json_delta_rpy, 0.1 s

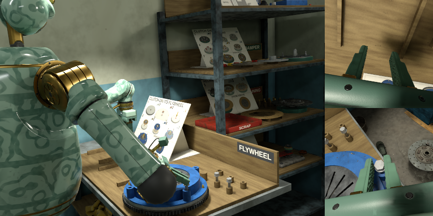R 388 -297 139, 62 -53 -57, -65 -76 0, 18. L 550 152 185, -1 0 -100, 30 95 0, 40. Base. Camera -384 -945 577, 72 67 -19, 67 -74 -7

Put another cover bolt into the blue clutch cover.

{"right": {"position": {"x": 0.0, "y": 0.3, "z": -4.9}, "grip": 0.00}}
